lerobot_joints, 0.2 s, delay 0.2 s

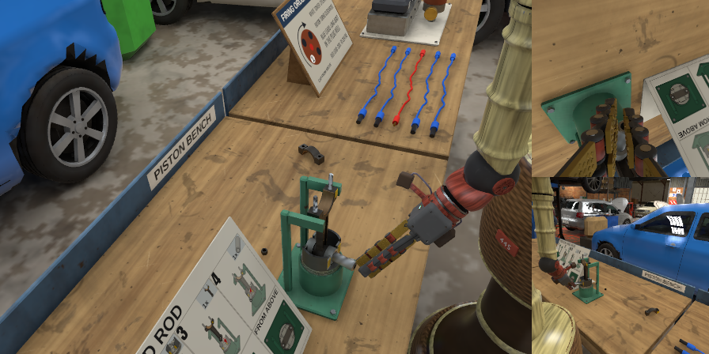R joints -5 18 37 126 15 -43 -140, 527 -3 111, 66 -12 -75, 60 68 42, 7. Torso joints 297. Base. Camera 845 473 814, -20 -73 -65, -95 30 -5
{"j1.pos": -5.4, "j2.pos": 18.4, "j3.pos": 36.8, "j4.pos": 125.8, "j5.pos": 15.2, "j6.pos": -43.0, "j7.pos": -140.3, "grip.pos": 5, "t1.pos": 296.5, "forward.pos": 0.0, "left.pos": 0.0, "turn_left.pos": 0.0}

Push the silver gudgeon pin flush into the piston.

{"j1.pos": -4.5, "j2.pos": 18.6, "j3.pos": 36.6, "j4.pos": 125.3, "j5.pos": 14.2, "j6.pos": -42.6, "j7.pos": -140.4, "grip.pos": 6, "t1.pos": 296.6, "forward.pos": 0.0, "left.pos": 0.0, "turn_left.pos": 0.0}
